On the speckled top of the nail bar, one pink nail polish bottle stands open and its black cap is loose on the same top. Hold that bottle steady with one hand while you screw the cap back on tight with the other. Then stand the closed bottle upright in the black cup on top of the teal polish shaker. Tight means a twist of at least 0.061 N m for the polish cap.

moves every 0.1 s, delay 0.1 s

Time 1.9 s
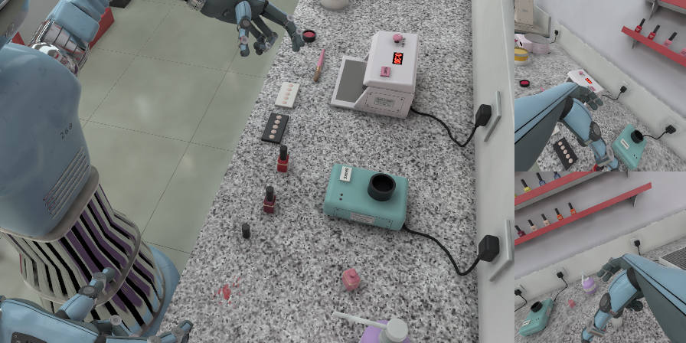C551 R460634304546552572582507443108t516523626i526655627m507655627r490563572l479561564e358664276 L506630435534549420418474449108t516477626i526345627m507345627r489432589l479431598e418615513

Lr501502492l501503482
Ll502500497
Lr501500498l502500497
Rt500501500i500499500m500499500 Lt500499500i500501500m500501500l501500495
R506503502500502500500t500508502i500488500m500488500 L501500495502503498500t500492502i500512500m500512500
R515509506499504500500t500510502 L503501488506509496500t500490502
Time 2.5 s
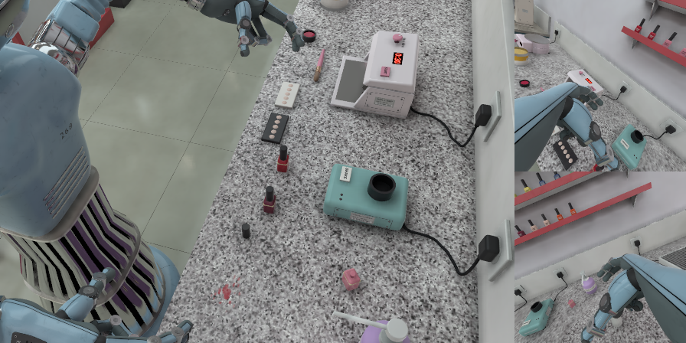C551 R460634304546552572582507443108t516523626i526655627m507655627r490563572l479561563e358664276 L506630435534549420418474449108t516477626i526345627m507345627r491436572l480439566e418615513

R524514510499506499500t500510500i500488500m500488500 L504503483510514494500t500490500i500512500m500512500
R530516513499508499500t500511499i500488500m500488500 L504504479513517493500t500490499i500512500m500512500
R532517517498509499500t500511499i500488500m500488500 L503504476514518492500t500489499i500512500m500512500
R534518518498510499500t500507500i500488500m500488500 L502505475514519491500t500493500i500512500m500512500
R533519520498510499500i500489500m500489500e549506502 L500506475514520491500t500495499i500512500m500512500
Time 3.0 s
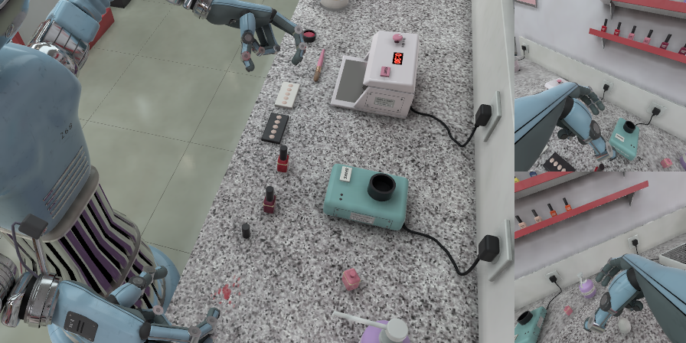C551 R474642309555553565574505433079t516539627i526634627m506635627r490563572l479560563e367661274 L507632425520562424405492469080t516462629i526366627m506365627r491437572l480440563e421612511

R531520523498510499500i500495500m500495500 L499507476514520491500t500495499i500512500m500512500
R530520526498511498500t500504499i500496500m500496500 L498508477514519491500t500491500i500512500m500512500
R530519527498511498500t500508500 L496509478514519491500t500489500i500505500m500505500
R531520526499510499500t500512500 L494511479514520491500t500489500i500505500m500505500
R531521524499510500500t500501500i500498500m500498500l501500499 L494512481514520492500t500489499
